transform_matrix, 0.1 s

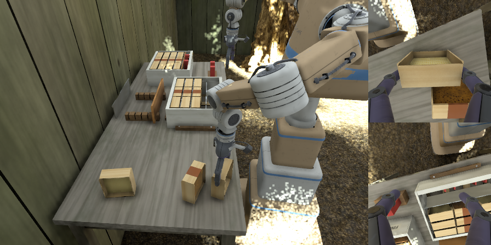R 339 -313 236, 0 0 -100, 16 99 0, 111, tips 0 -64 146, 0 64 146. L 314 355 99, 0 0 -100, 20 98 0, 103, tips 0 62 147, 0 -58 147. Base. Camera 297 948 728, 20 -79 -58, -98 -22 -4
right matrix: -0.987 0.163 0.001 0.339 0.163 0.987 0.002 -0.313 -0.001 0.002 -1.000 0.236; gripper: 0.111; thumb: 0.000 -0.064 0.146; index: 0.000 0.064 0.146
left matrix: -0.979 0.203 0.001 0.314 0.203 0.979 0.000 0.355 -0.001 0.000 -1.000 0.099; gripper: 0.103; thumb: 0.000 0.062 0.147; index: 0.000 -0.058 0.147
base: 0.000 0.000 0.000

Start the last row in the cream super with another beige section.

right thumb: 0.000 -0.064 0.147
left matrix: -0.979 0.203 0.001 0.314 0.203 0.979 -0.001 0.356 -0.002 -0.001 -1.000 0.129; gripper: 0.087; thumb: 0.000 0.046 0.147; index: 0.000 -0.036 0.147
